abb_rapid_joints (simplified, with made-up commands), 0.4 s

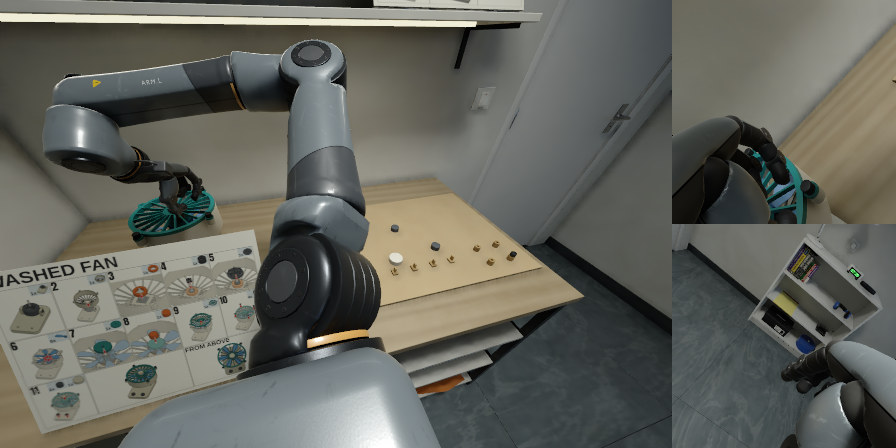R joints -66 102 85 143 85 -67 57, 435 -267 268, 0 0 -100, 100 0 0, 96, tips 17 -13 122, 29 106 123, 6 107 125, -18 107 121. L joints 128 88 59 102 -77 -89 -99, -163 594 244, 0 6 -100, -22 -97 -6, 12, tips 17 -27 108, 26 -65 109, 6 -44 75, -13 -40 66. Torso joints 582. Base. Head 76 40. Camera 71 83 547, 19 75 -64, 97 -24 0
T_ROB_R: MoveAbsJ [-66.0,101.7,84.8,143.4,84.8,-67.4,56.7], v10, fine, tool0;
T_ROB_R: g_MoveTo 96.0;
T_ROB_R: Set_thumb [16.9,-12.7,121.9];
T_ROB_R: Set_index [29.1,106.0,123.5];
T_ROB_R: Set_middle [5.6,107.0,124.6];
T_ROB_R: Set_ring [-18.0,106.8,121.1];
T_ROB_L: MoveAbsJ [127.6,87.8,59.4,102.4,-77.1,-89.1,-99.2], v10, fine, tool0;
T_ROB_L: g_MoveTo 11.5;
T_ROB_L: Set_thumb [17.2,-26.7,107.8];
T_ROB_L: Set_index [25.6,-65.4,109.2];
T_ROB_L: Set_middle [5.6,-44.1,75.0];
T_ROB_L: Set_ring [-13.1,-40.2,66.4];
Set_torso [582.2];
Set_base [0.0,0.0,0.0];
Set_head [76.0,39.6];

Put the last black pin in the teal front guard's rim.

T_ROB_R: MoveAbsJ [-66.0,101.6,84.9,143.4,85.0,-67.4,56.5], v10, fine, tool0;
T_ROB_R: Set_thumb [16.8,-12.7,121.9];
T_ROB_R: Set_index [29.1,105.9,123.5];
T_ROB_L: MoveAbsJ [120.0,62.6,71.3,121.1,-82.5,-82.0,-95.5], v400, fine, tool0;
T_ROB_L: g_MoveTo 11.8;
T_ROB_L: Set_thumb [17.6,-26.5,107.7];
T_ROB_L: Set_index [26.3,-65.5,109.3];
T_ROB_L: Set_middle [5.6,-44.2,75.4];
T_ROB_L: Set_ring [-13.2,-40.2,67.2];
Set_torso [581.2];
Set_base [-0.1,0.0,0.0];
